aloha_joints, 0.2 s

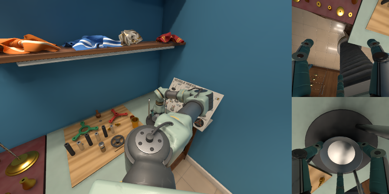R joints 95 132 -112 90 -118 85 -30, -6 -704 32, 0 0 -100, -81 58 0, 84, tips 0 -55 147, 42 23 146, -42 23 147. L joints 111 9 -88 89 -108 118 -48, 451 -29 325, 0 0 -100, 0 -100 0, 142, tips 0 82 147, 71 -41 147, -71 -41 147. Torso joints 366. Base. Head -84 32. Camera 32 -93 622, 9 -84 -53, -99 -10 0
[1.945, 0.152, -1.533, 1.546, -1.892, 2.054, -0.841, 1.00, 0.000, 0.082, 0.147, 0.071, -0.041, 0.147, -0.071, -0.041, 0.147, 1.654, 2.312, -1.953, 1.567, -2.061, 1.484, -0.530, 0.59, 0.000, -0.055, 0.147, 0.042, 0.023, 0.146, -0.042, 0.023, 0.147, 0.366, 0.000, 0.000, 0.000, -1.466, 0.560]

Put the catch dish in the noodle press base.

[1.945, 0.152, -1.533, 1.546, -1.892, 2.054, -0.841, 1.00, 0.000, 0.082, 0.147, 0.071, -0.041, 0.147, -0.071, -0.041, 0.147, 1.655, 2.313, -1.955, 1.566, -2.061, 1.483, -0.531, 0.60, 0.000, -0.056, 0.147, 0.043, 0.024, 0.146, -0.043, 0.024, 0.147, 0.366, 0.000, 0.000, 0.000, -1.466, 0.560]
